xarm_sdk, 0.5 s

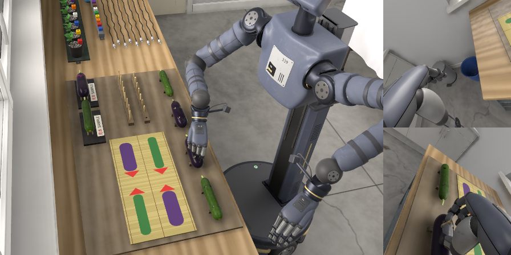R 447 35 823, 5 6 -100, 47 88 8, 0, tips 18 35 105, 19 56 108, 7 45 63, -10 42 56, -22 42 51. L 430 511 972, 0 0 -100, -97 -22 0, 96, tips 15 12 123, 21 -106 124, 4 -106 125, -13 -107 122, -28 -104 102. Base. Camera 1068 981 2042, -37 -62 -69, -88 46 6
right.set_servo_cartesian([446.8, 35.1, 823.4, 175.4, 0.8, 151.6])
right.set_gripper_position(4)
right.move_thumb(17.7, 34.7, 105.5)
right.move_index(18.9, 55.7, 107.9)
right.move_middle(6.9, 44.6, 62.8)
right.move_ring(-10.4, 42.4, 55.6)
right.move_little(-21.8, 42.2, 50.7)
left.set_servo_cartesian([429.7, 510.8, 972.2, -180.0, 0.1, -77.1])
left.set_gripper_position(850)
left.move_thumb(15.0, 12.0, 123.1)
left.move_index(21.1, -105.7, 124.2)
left.move_middle(4.0, -106.2, 125.3)
left.move_ring(-12.5, -106.9, 121.5)
left.move_little(-28.2, -104.4, 102.2)
base.move(0.0, 0.0, 0.0)

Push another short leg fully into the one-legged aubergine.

right.set_servo_cartesian([453.7, 5.7, 846.7, 174.9, 0.7, 148.4])
right.set_gripper_position(48)
right.move_thumb(17.6, 32.4, 106.7)
right.move_index(18.1, 62.0, 107.9)
right.move_middle(5.9, 43.5, 72.8)
right.move_ring(-10.4, 40.8, 61.3)
right.move_little(-21.7, 39.8, 56.8)
left.set_servo_cartesian([429.6, 510.7, 972.6, -179.9, 0.2, -77.1])
